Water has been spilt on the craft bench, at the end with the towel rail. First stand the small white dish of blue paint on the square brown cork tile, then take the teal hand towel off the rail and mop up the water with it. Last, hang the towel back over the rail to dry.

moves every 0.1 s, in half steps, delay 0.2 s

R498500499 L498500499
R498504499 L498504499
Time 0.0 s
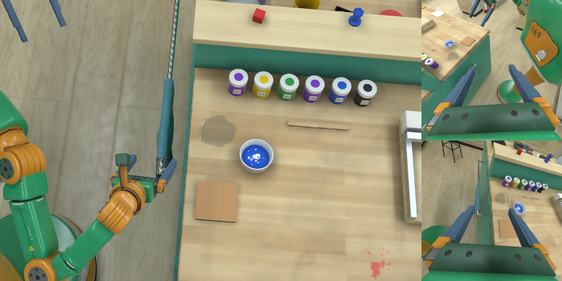C564 R496851406527560575596480481080e445847343 L434830472538560430415494448080e370825512

R497516501e500516500 L497518501e500518500
R497532501e500534500 L496534500e500534500
R498546499e497546501 L496546500e498544499
R498550499e495546501 L498550499e496544500
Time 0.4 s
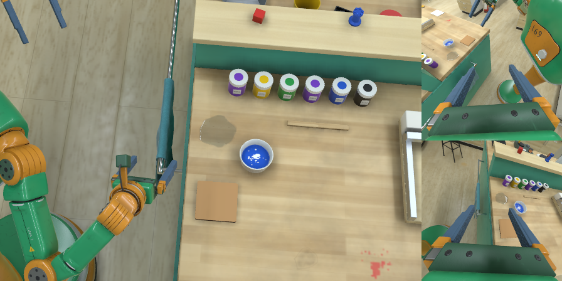C564 R496855406527560575596480481080e445851343 L434834472538560430415494448080e370828511

R497544498e497542501 L498546499e498542499
R496538500e501538498 L498538499e500540500
R497540501e501540498 L497540501e502542501
R498542499e500542500 L497542501e500544500
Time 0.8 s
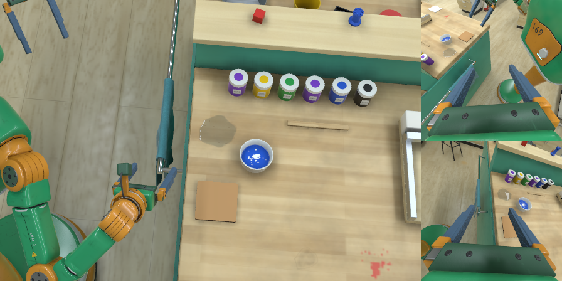C564 R496864405527560575596480481080e445860343 L434844472538560430415494448080e370837511

R498540499e500542500 L498540499e500540500
R498532499e505538499 L497532498e503536499
R498520499e508526498 L497520498e504528500
hold
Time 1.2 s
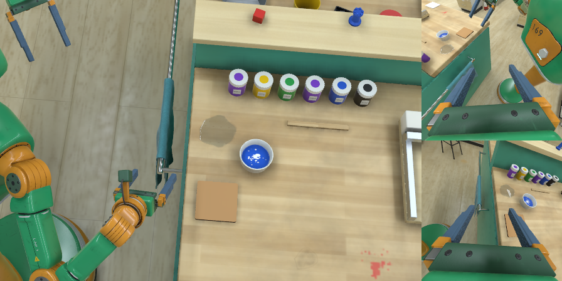C564 R496873405527560575596480481080e445868343 L434852472538560430415494448080e370846511

R497500501
L497500501
hold
R498500499
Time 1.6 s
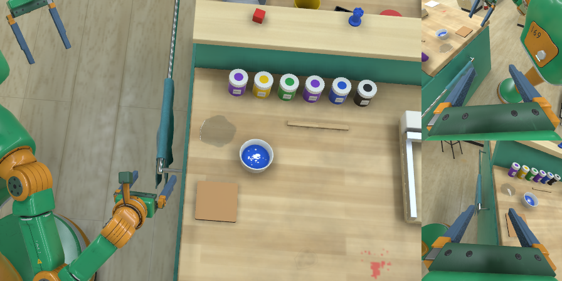C564 R496873406527560575596480481080e446870343 L434853472538560430415494448080e370847512

R500500500
R507500500500500496500 L498500499
R520498502501502491500
R532498505503504488500e511508509
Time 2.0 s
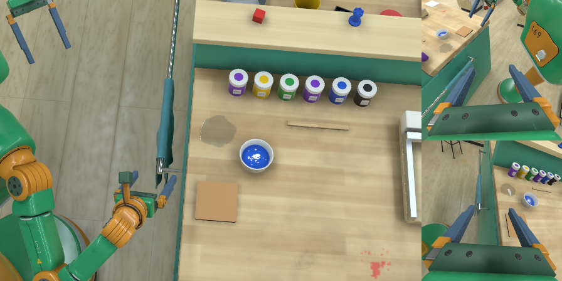C564 R497874406528560575596479481080e446870343 L434853472538560430415494448080e370847512

R547498507502506480500e515514514
R560498508501506475500e518514516
R574498509498508468500e522514518
R583498510497508463500e525512520
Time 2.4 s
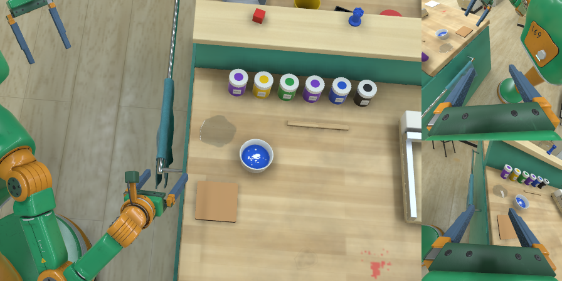C564 R506873407537555575592467478080e449872345 L434853472538560430415494448080e370847512

R592496511491510457500e529516525
R599492513486510450500e534514530
R603488515478510443500e536512533
R602482517470508438500e539510535
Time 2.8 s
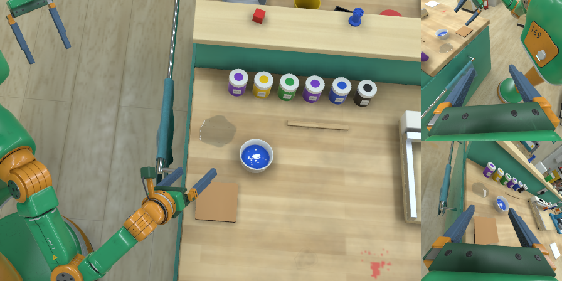C564 R526873410555545570578441477080e456874350 L434853472538560430415494448080e370847512

R601472519462508431500e540506538
R597460526455506424500e542500539
R587444534446502416500e542494542
R573430542435500410500e542490542
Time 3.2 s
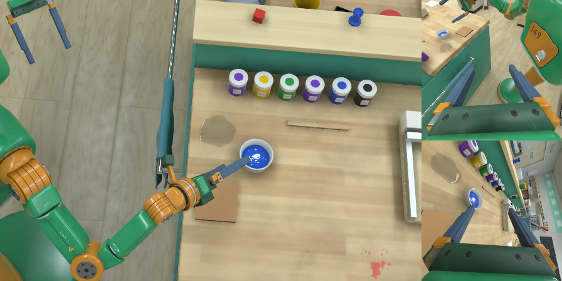C564 R548868416576530558540409495080e465874357 L434853472538560430415494448080e370847512

R556418555426498402500e541484541
R536408568419496395500e540478538
R513404580410494390500e539472535
R489410592402492387500e536468533
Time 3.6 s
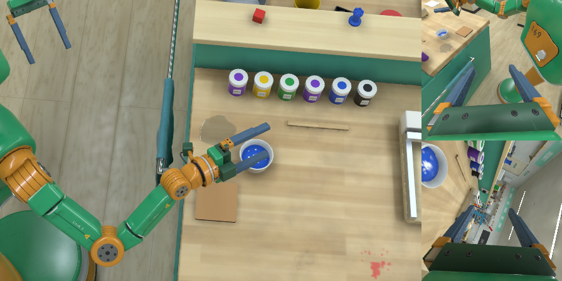C564 R561852427586501551475414544080e474870366 L434853472538560430415494448080e370847512

R472424600397490384500e532462529
R459448604391488383500e529456525
R450482598388486384500
R451518585384486386500
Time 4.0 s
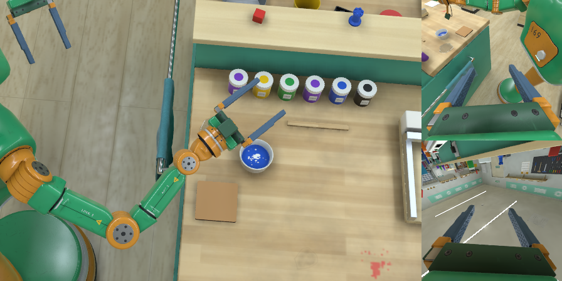C564 R556836451568475569433519572080e481863372 L434853472538560430415494448080e370847512

R457550568385484393500
R461572549390478408500e514454511
R465586530397474424500e512456512
R476596504400476437500
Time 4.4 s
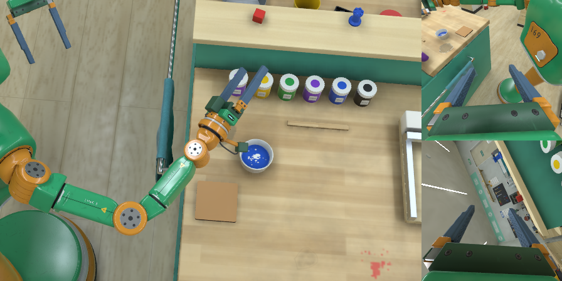C564 R548844464547493588468592524080e484853374 L434853472538560430415494448080e370847512

R492594474405478445500
R511590446408484454500e506460506
R526582422413490462500e502460504 Le504500500
R533568403419494468500e501462503
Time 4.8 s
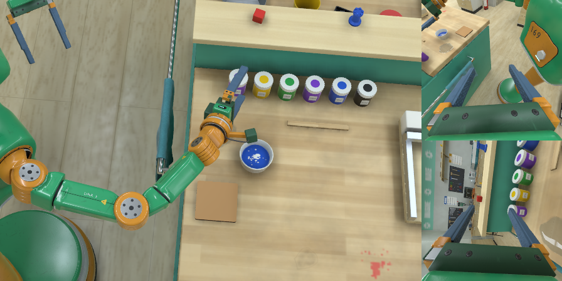C564 R547863461539537585512589456080e485845375 L434853472538560430415494448080e370847512

R536552393427498475500e501470503
R535536391435502480500e501472503
R531524395442504484500
R527514404451506489500
